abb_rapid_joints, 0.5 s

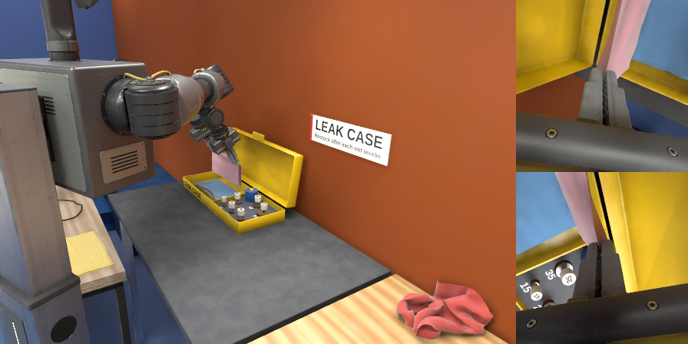R joints 94 -18 -124 46 -68 -1 93, 683 -4 974, 41 -19 -89, 80 -39 45, 2. L joints 94 14 -122 52 -40 12 24, 772 184 974, 41 -20 -89, -81 38 -45, 2. Torso joints 809. Base. Camera -433 -839 1427, 79 51 -34, 55 -84 1
T_ROB_R: MoveAbsJ [93.8,-17.9,-123.8,45.7,-67.5,-0.5,93.4], vmax, fine, tool0;
T_ROB_R: g_MoveTo 2.4;
T_ROB_L: MoveAbsJ [93.5,13.7,-122.3,52.0,-39.8,12.3,24.2], vmax, fine, tool0;
T_ROB_L: g_MoveTo 2.4;
Set_torso [808.7];
Set_base [0.0,0.0,0.0];

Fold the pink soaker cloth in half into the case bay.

T_ROB_R: MoveAbsJ [85.7,-20.3,-120.8,27.7,-65.8,-4.9,78.9], vmax, fine, tool0;
T_ROB_R: g_MoveTo 1.6;
T_ROB_L: MoveAbsJ [87.3,6.0,-125.1,34.3,-35.5,18.7,21.8], vmax, fine, tool0;
T_ROB_L: g_MoveTo 0.0;
